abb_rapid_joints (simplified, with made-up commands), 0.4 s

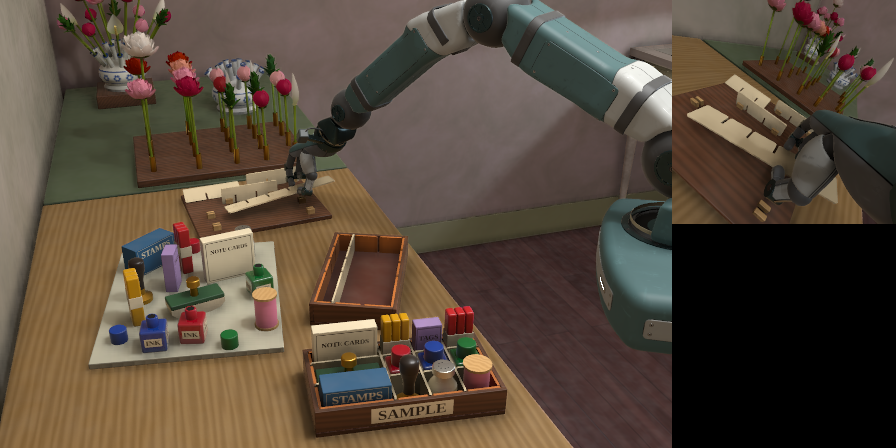R joints 28 57 74 10 25, 716 -318 37, 20 18 -96, 67 -74 0, 17, tips 17 24 107, 17 68 108, 6 44 64. Torso joints 618. Base. Camera 270 1002 637, 24 -87 -44, -97 -25 -2
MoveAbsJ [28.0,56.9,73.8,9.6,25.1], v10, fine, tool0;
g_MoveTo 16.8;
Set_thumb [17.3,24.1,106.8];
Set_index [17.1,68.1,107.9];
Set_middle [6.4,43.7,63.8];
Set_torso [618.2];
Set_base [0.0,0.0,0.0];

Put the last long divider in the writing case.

MoveAbsJ [27.8,54.3,78.0,7.6,25.4], v50, fine, tool0;
g_MoveTo 2.2;
Set_thumb [17.4,28.4,105.2];
Set_index [18.2,61.7,105.5];
Set_middle [6.4,44.7,63.2];
